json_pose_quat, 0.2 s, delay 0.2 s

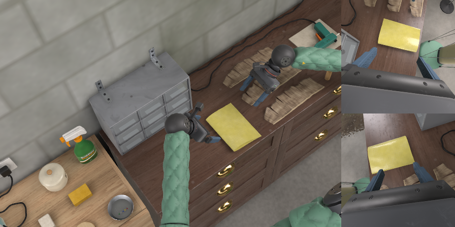R 695 36 100, 4 69 -72, 100 -6 0, 80. L 667 272 133, 1 -60 -80, -100 -2 0, 110. Camera -16 746 1667, 46 -23 -86, -57 -81 -9
{"right": {"position": [0.695, 0.036, 0.100], "rotation": [0.257, -0.676, -0.634, -0.273], "gripper": 0.080}, "left": {"position": [0.667, 0.272, 0.133], "rotation": [0.222, 0.677, -0.664, 0.227], "gripper": 0.110}}

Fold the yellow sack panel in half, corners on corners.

{"done": true}
